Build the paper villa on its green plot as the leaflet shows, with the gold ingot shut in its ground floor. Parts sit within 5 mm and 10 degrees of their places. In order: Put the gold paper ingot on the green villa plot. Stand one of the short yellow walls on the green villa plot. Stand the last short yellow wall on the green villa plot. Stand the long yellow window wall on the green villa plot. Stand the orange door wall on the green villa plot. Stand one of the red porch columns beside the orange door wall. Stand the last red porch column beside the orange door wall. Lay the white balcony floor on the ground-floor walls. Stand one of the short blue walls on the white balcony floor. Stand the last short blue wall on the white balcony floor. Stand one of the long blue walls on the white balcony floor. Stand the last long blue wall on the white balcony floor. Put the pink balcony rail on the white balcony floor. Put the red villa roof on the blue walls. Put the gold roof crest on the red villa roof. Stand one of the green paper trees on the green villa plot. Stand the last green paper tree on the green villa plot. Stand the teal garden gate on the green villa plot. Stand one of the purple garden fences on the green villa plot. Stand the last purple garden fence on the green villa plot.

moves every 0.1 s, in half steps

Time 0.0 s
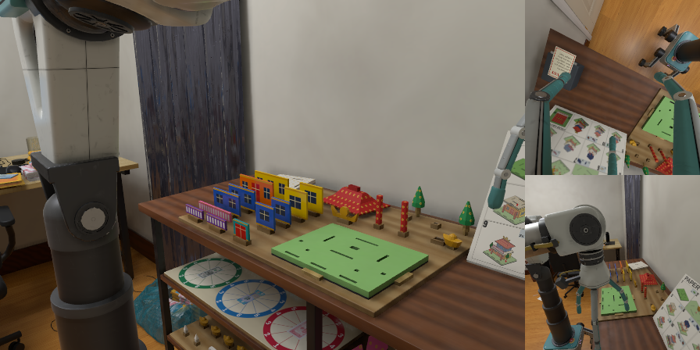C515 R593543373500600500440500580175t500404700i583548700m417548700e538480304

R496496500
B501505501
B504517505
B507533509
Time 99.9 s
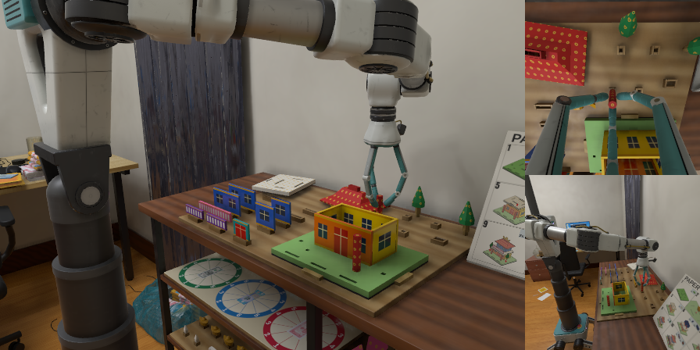C515 R570586499500600500518500402018t500485699i513508700m486508700e543491417

Rt500505500i495497500m504497500
Rt500505500m504497500
Rt500501499i498499499m501499499
Rt500504498i493496497m507496497
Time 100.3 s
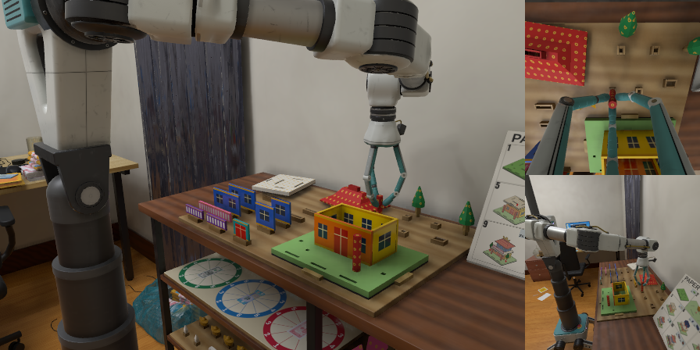C515 R570586499500600500518500402013t500488700i511506700m488507700e543491417

Rt500507497i491494496m510495496
Rm509495497
Ri492495497
hold
hold
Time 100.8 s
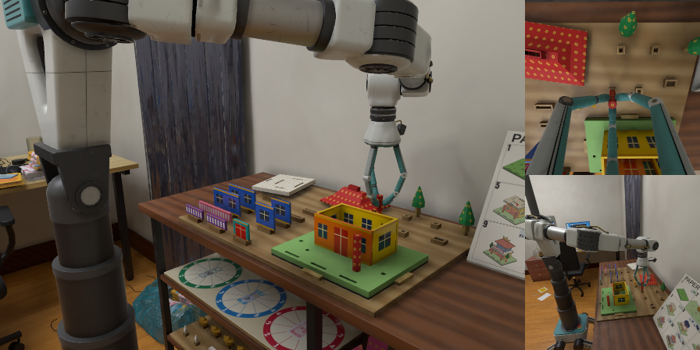C515 R570586499500600500518500402011t500488699i510506699m489506699e543491417

R496482500
R496462500
R498434500
R496410500
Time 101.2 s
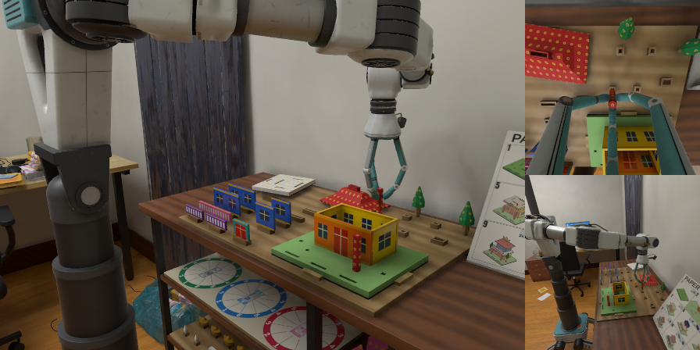C515 R570580499500600500518500402011t500488699i510506699m489506699e543489416

R494386498
R488374494
R465380475
R439398456
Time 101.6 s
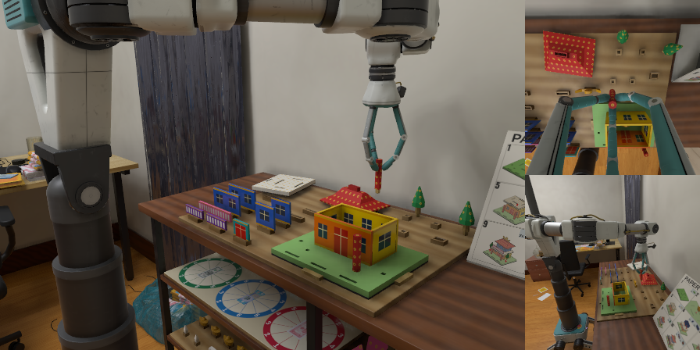C515 R567561497501600500518500402011t500488699i510506699m489506699e545480412

R412432436
R396462423
R386484417e504486410
R384492415e500488414
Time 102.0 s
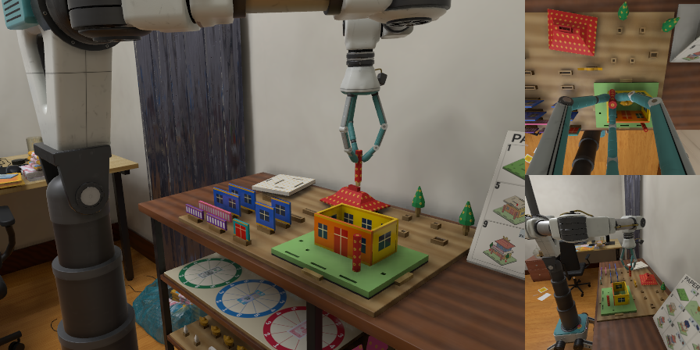C515 R551555485501600501518501402011t500488699i510506699m489506699e546476398

R382494413
R382494415
R386498417
R394506423
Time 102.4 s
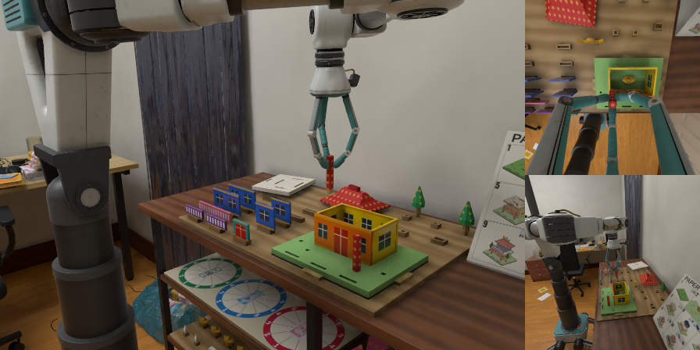C515 R533554471501600501518501402011t500488699i510506699m489506699e546475385

R412522436
R433538452
R455552471
R472560483
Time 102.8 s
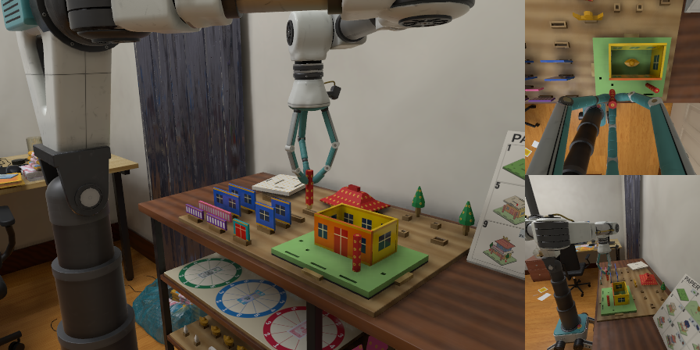C515 R522561463501600500518500402011t500488699i510506699m489506699e545477378

R484566492e498524496
R492568496e498524498
R496568498e498526502
R496566500t500506498i491495496e498528502
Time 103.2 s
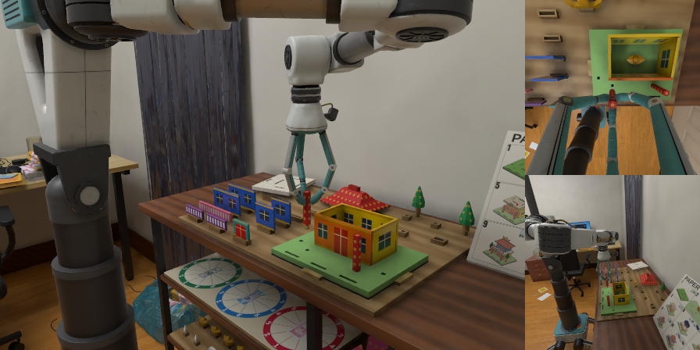C515 R521572462500600500518500402011t500488699i510506699m489506699e545481379

R496558500e498526502
R498544500e498520498
R498528500e498512496
R498516500e498508496
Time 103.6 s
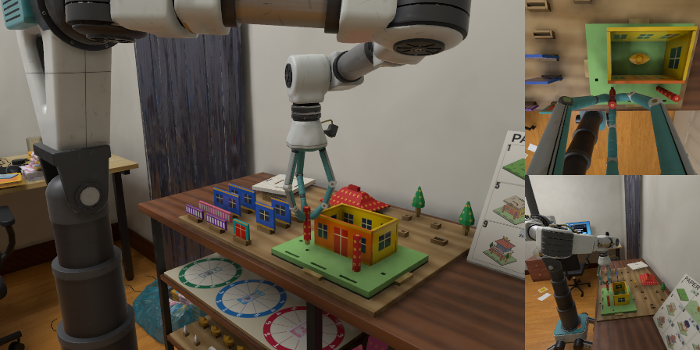C515 R521580462500600500518500402011t500488699i510506699m489506699e545485380

R498508500e498504496
R496504502e500500494
hold
R496500502
